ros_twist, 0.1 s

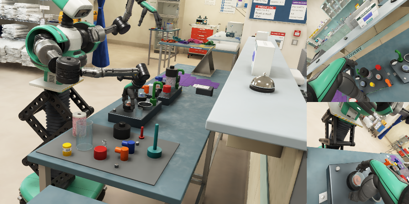R 443 -139 80, 0 1 -100, -63 77 1, 69, tips 15 5 125, 24 89 126, 6 88 125, -10 40 66, -21 39 59. L 427 252 447, 0 1 -100, -100 0 0, 96, tips 15 12 123, 21 -106 124, 4 -106 125, -13 -107 122, -28 -104 102. Base. Camera 819 -1459 575, -18 93 -33, 97 21 8

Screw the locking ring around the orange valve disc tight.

right_twist: {linear: {x: 0.000, y: 0.000, z: 0.000}, angular: {x: -0.01, y: 0.00, z: 1.86}}
right_gripper: {position: 0.049}
right_thumb: {thumb_x: 0.000, thumb_y: 0.030, thumb_z: 0.000}
right_index: {index_x: 0.000, index_y: -0.029, index_z: 0.000}
right_middle: {middle_x: 0.000, middle_y: 0.000, middle_z: 0.000}
right_ring: {ring_x: 0.000, ring_y: 0.000, ring_z: 0.000}
right_little: {little_x: 0.000, little_y: 0.000, little_z: 0.000}
left_twist: {linear: {x: 0.000, y: 0.000, z: 0.000}, angular: {x: 0.00, y: 0.00, z: 0.00}}
left_gripper: {position: 0.096}
left_thumb: {thumb_x: 0.000, thumb_y: 0.000, thumb_z: 0.000}
left_index: {index_x: 0.000, index_y: 0.000, index_z: 0.000}
left_middle: {middle_x: 0.000, middle_y: 0.000, middle_z: 0.000}
left_ring: {ring_x: 0.000, ring_y: 0.000, ring_z: 0.000}
left_little: {little_x: 0.000, little_y: 0.000, little_z: 0.000}
cmd_vel: {linear: {x: 0.000, y: 0.000}, angular: {z: 0.00}}
